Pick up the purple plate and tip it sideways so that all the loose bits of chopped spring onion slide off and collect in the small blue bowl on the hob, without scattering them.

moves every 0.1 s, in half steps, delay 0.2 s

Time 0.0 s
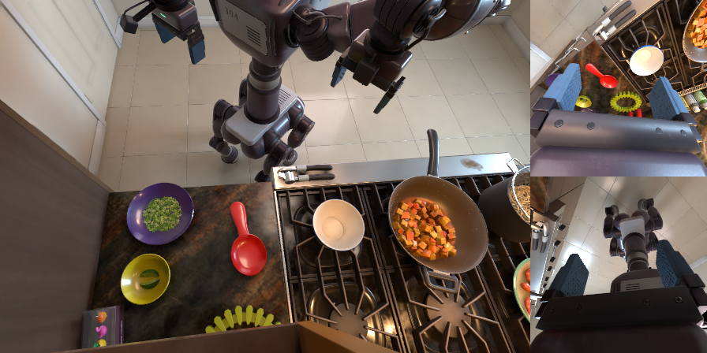C565 R458617389500600500422500562094e390584442 L555603347499600500578501437094e621579400

hold
R502492502e500508496 L502492502
R504474504498500502500e504510494 L504476506498500502500e506480508
R504456506e510502498 L506458506e510464506
R504444506e516492503 L504444506e510456496
R502444504e516486503 L500444502e507460482
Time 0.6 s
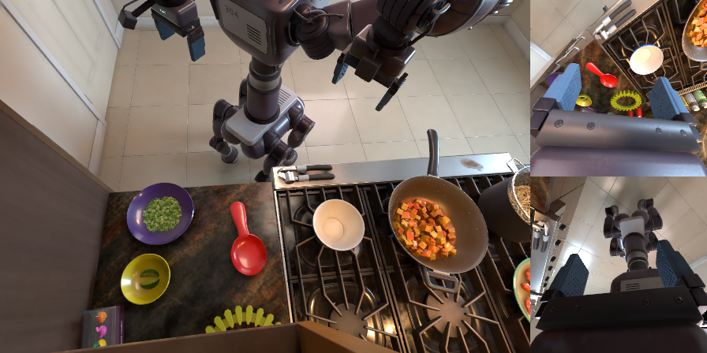C565 R458612390499600499422500562094e391585442 L556599347498600499578501437094e622575401

R498456496e514486504 L498456496e507466480
R496464494e512484506 L496462494e507468478
R496468496e510484506 L496464496e505466480
R498478498502500498500e508490504 L496476496500500498500e503466482
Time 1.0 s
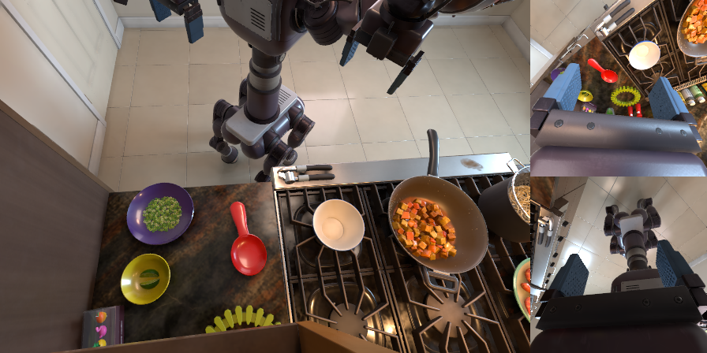C565 R458602390499600499422500562094e394581442 L556589347498600499578501437094e624568397

R496496496e502504498 Le500480490
L496504494
hold
hold
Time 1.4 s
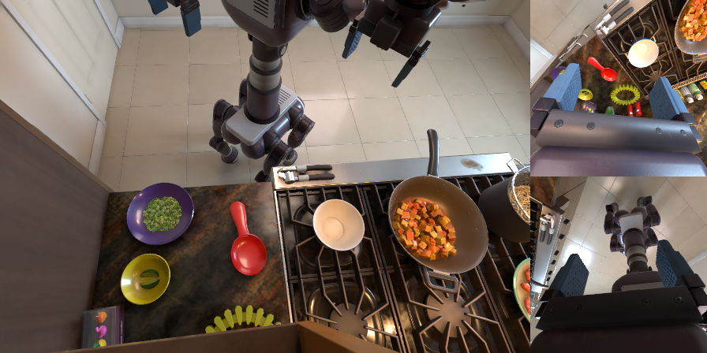C565 R458600389501600500422500562094e395581443 L555586347500600500578500437094e624563395

hold
hold
hold
L498502496502504500500
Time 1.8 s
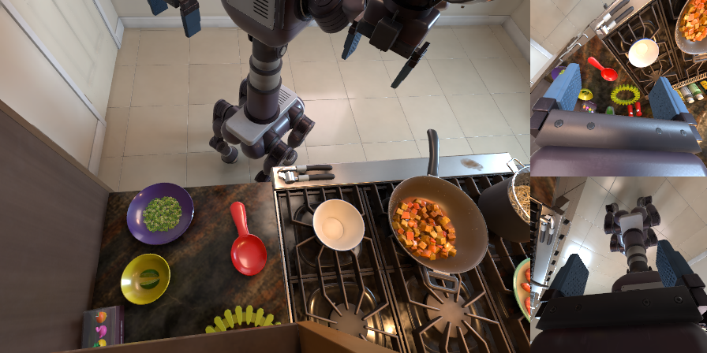C565 R458599389500600500422500562094e395581443 L555586347499600499578500437094e624563395

L500506492502508500500
L498512486500512502500
L495518480500514502500
L491522476502520502500e497522470
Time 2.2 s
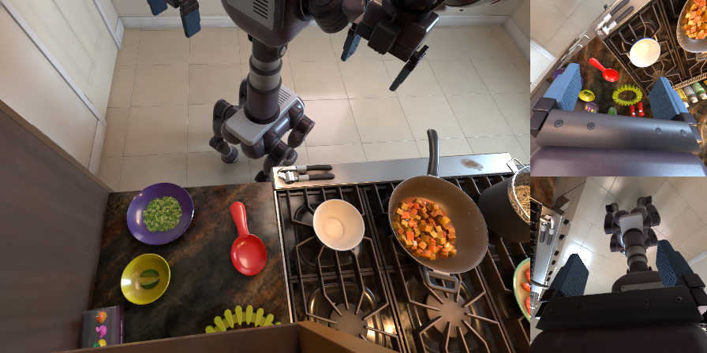C565 R458599389500600500422500562094e395581443 L555587345499600500575501434094e624564393

R500500500 L489528472502524502500e495528462
L487534466500530502500e493530458
L483538463500534500500e490532456
L477542463502538500500e484534449
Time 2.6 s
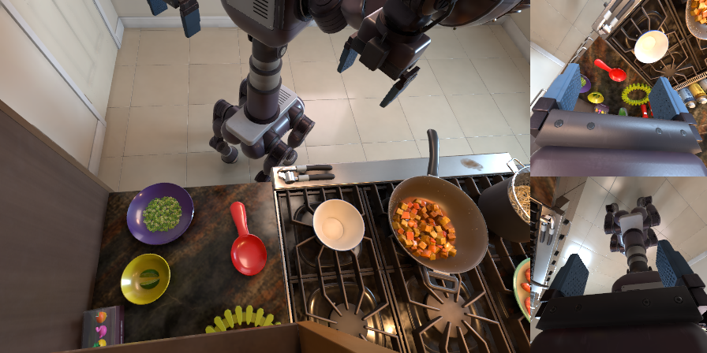C565 R458599389500600500422500562094e395581443 L553593340498600501563502422094e623569387

L471548459502540500500e480538445
L464554457500546500500
L458558457500550500500
L451560460500554500500e466542439
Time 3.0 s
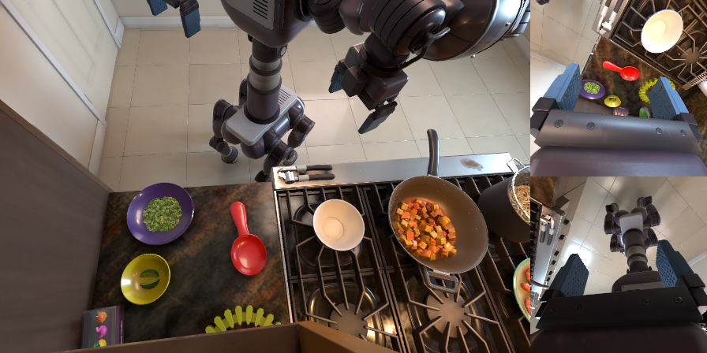C565 R458599389500600500422500562094e395581443 L547602331498600503538503408094e619577376

L445564460500556498500e458542437
L437566462500560496500e450542436
L429570464500564496500e444544436
L421570469498568496500e436540438
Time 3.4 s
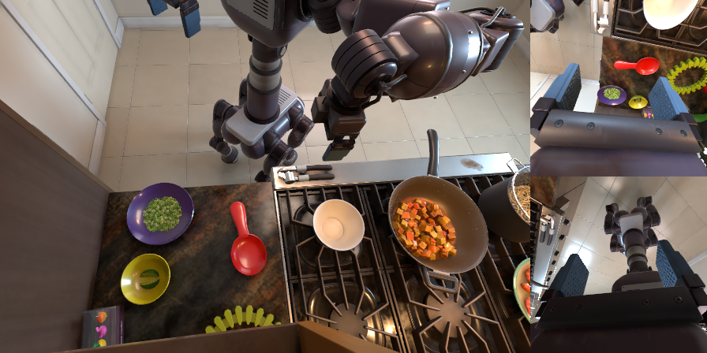C565 R458599389500600500422500562094e395581443 L536615324501600503500503400094e610586363

L415570475498570494500e430542440
L407570481496574490500e420536443
L403570487496576490500e414534447
L400566494496578488500e408534451
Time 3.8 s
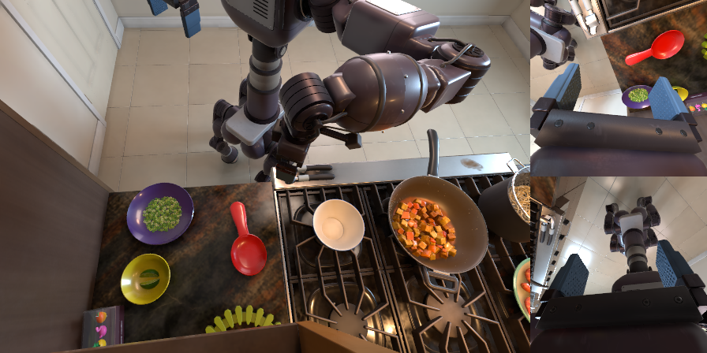C565 R458599389500600500422500562094e395581443 L519630319507600500452503412094e596594351

L398564500496578486500e406530457
L394560506493580484500e397526462
L394558510493580482500e399522470
L394552516493580482500e395520476
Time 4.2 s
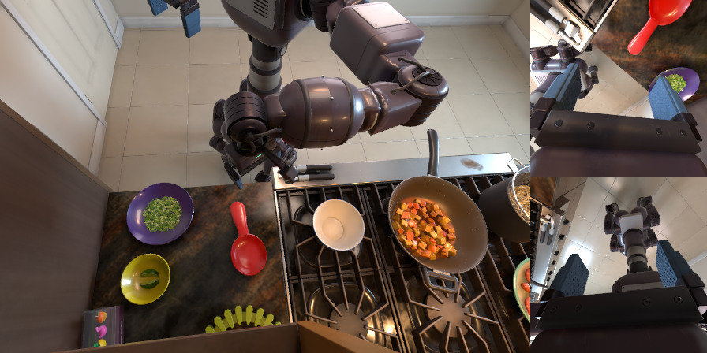C565 R458599389500600500422500562094e395581443 L498643318514599491414508450094e576600342

L397548522491578480500e393516482
L399544528491578478500e398510490
L401540529491578476500e398508496
L405534531489574474500e400504501
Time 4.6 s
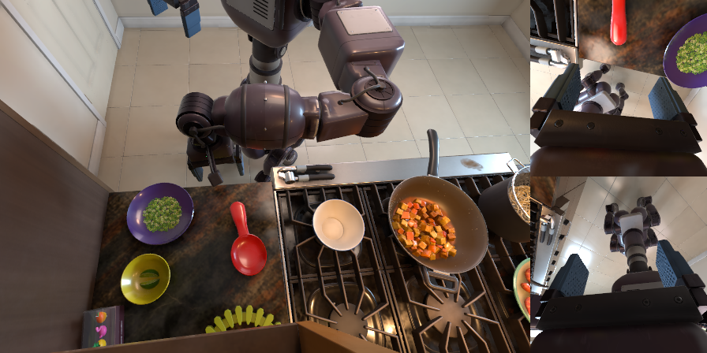C565 R458599389500600500422500562094e395581442 L477653323520595476402521502094e555604338

L411532535489572474500e402506505
L415528535487568474500e406502511
L421524537487564474500e412500515
L427520537487560474500
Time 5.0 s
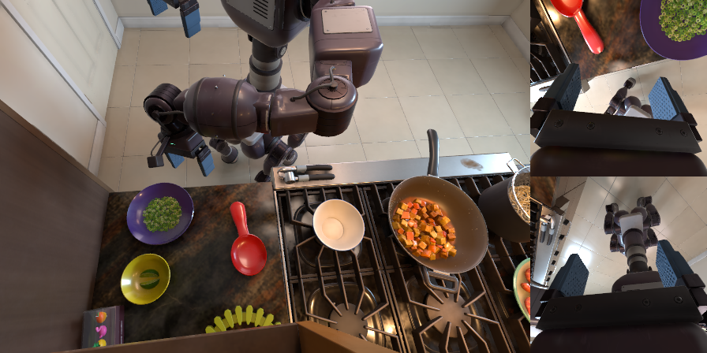C565 R458599389500600500422500562094e395581443 L461659329520590461417537542094e540604339

L431516536487556474500
L437516534487552476500
L443512532487546476500
L453510530487542478500
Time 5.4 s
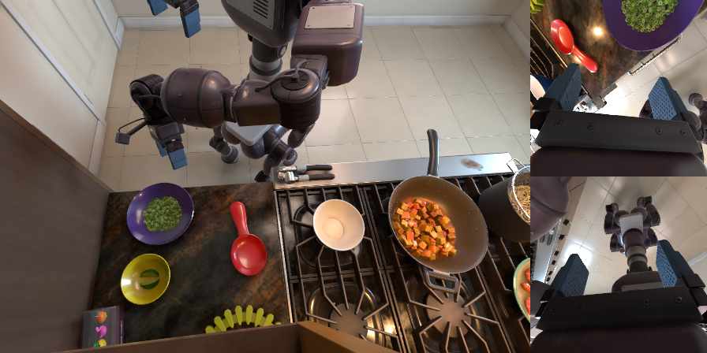C565 R458599389500600500422500562094e395581443 L444663337516581443453557568094e520604344

L457506528489536480500
L465506525489530484500
L471506521492524486500
L477504517494520488500
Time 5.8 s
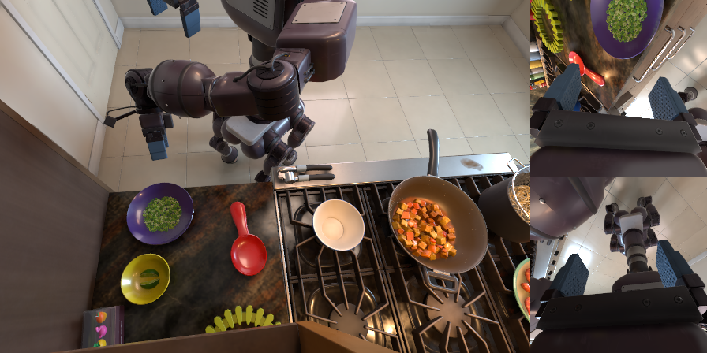C565 R458599389500600500422500562094e395581443 L436665343511574433480567571094e510604348

L484502511496514492500
L490502506496510496500
L496500502498504498500
hold
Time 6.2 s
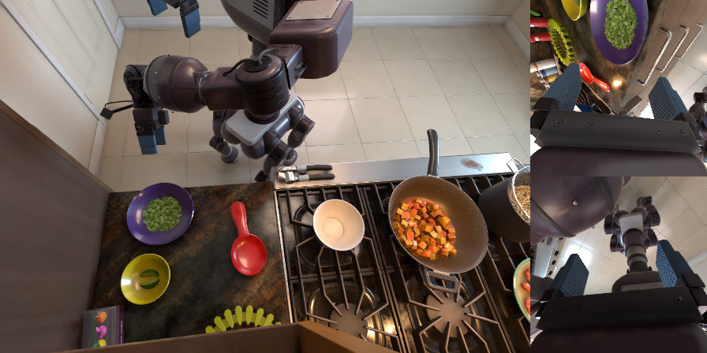C565 R458599389500600500422500562094e395581443 L432665346508571430492571570094e506603350

hold
hold
L500510498500500500460
L500522492500500500460
L500544486500500500460
